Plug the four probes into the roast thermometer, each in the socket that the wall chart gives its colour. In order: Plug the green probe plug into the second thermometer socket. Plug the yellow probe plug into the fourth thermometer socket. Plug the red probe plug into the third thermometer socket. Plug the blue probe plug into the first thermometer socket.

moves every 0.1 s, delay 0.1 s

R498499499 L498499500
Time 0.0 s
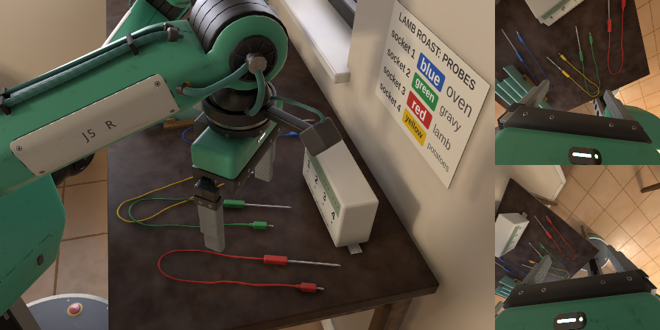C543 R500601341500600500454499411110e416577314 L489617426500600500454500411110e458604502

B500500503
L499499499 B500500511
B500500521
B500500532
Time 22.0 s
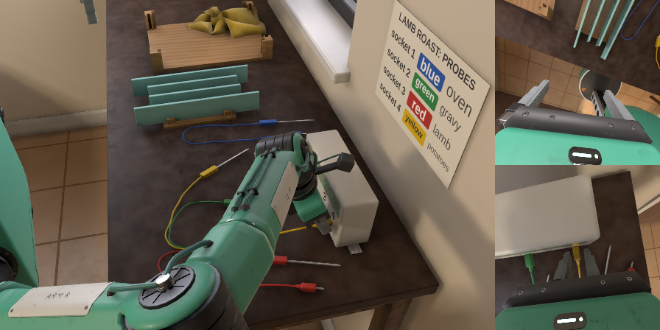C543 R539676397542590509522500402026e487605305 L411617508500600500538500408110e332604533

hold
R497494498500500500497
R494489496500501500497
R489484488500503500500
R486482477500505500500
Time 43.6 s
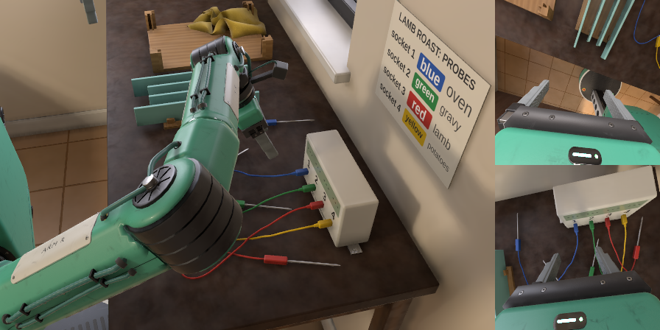C543 R510650429542590509522499402070e483593331 L410617508500600500538500408110e332604533

R496496498
hold
hold
hold
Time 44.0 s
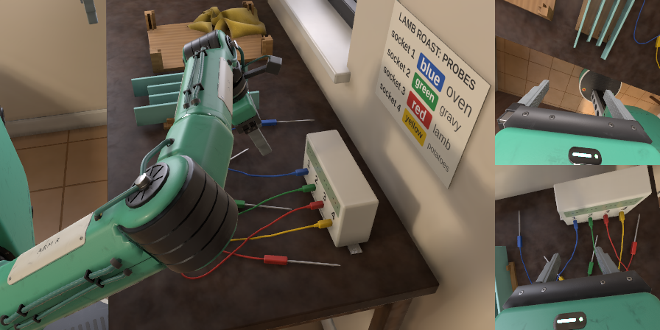C543 R509649429542590509522500402070e483592331 L411617508500600500538500408110e332604533

hold
hold
hold
hold
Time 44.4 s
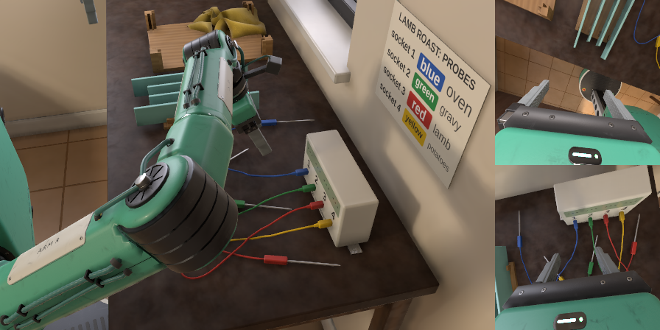C543 R509649429542590509522500402070e483592331 L411617508500600500538500408110e332604533

hold
hold
hold
hold
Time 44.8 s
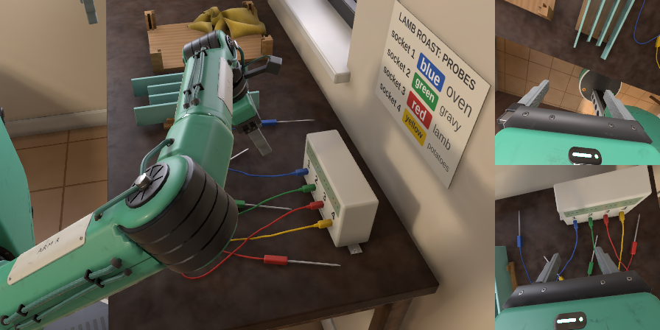C543 R509649429542590509522500402070e483592331 L411617508500600500538500408110e332604533

done
